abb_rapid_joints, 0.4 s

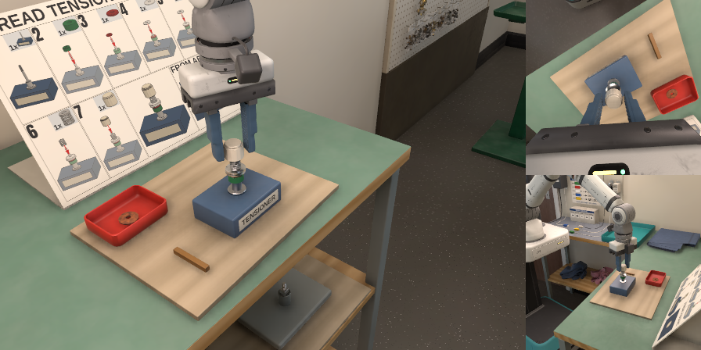R joints 0 45 78 0 57 -167, 701 -1 119, 0 0 -100, 22 97 0, 35. Torso joints 490. Camera 235 309 457, 65 -50 -57, -63 -78 -4
MoveAbsJ [0.1,45.4,77.9,0.0,56.9,-167.1], vmax, fine, tool0;
g_MoveTo 35.2;
Set_torso [490.0];

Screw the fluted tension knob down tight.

MoveAbsJ [0.0,45.4,78.1,-0.2,56.7,-167.9], vmax, fine, tool0;
g_MoveTo 28.2;
